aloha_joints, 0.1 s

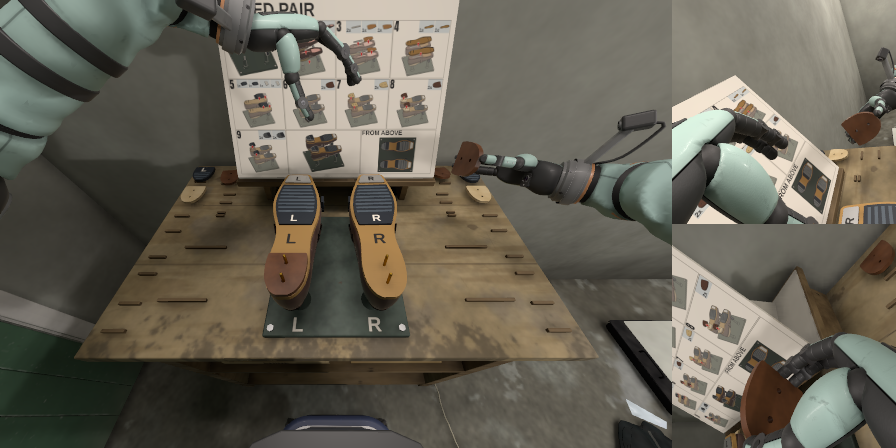R joints 34 85 -10 112 145 -35 85, 553 -224 206, 8 98 16, 80 3 -59, 56, tips 12 7 104, 18 74 105, 3 77 105. L joints 104 56 -49 88 131 -66 31, 572 7 298, -15 -51 -85, -62 72 -32, 73, tips 13 4 104, 18 -82 105, 3 -82 105. Torso joints 122. Base. Head 0 33. Camera 237 -1 419, 64 0 -77, 0 -100 0
[1.818, 0.984, -0.861, 1.541, 2.292, -1.158, 0.536, 0.91, 0.013, 0.004, 0.104, 0.018, -0.082, 0.105, 0.003, -0.082, 0.105, 0.595, 1.480, -0.176, 1.956, 2.524, -0.614, 1.484, 0.69, 0.012, 0.007, 0.104, 0.018, 0.074, 0.105, 0.003, 0.077, 0.105, 0.122, 0.000, 0.000, 0.000, 0.002, 0.569]

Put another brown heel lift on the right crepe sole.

[1.816, 0.856, -0.830, 1.448, 2.302, -1.107, 0.455, 0.91, 0.013, 0.004, 0.104, 0.018, -0.082, 0.105, 0.003, -0.083, 0.105, 0.531, 1.399, -0.104, 2.010, 2.454, -0.519, 1.577, 0.51, 0.013, 0.023, 0.103, 0.017, 0.064, 0.105, 0.003, 0.072, 0.105, 0.123, 0.000, 0.000, 0.000, -0.001, 0.566]
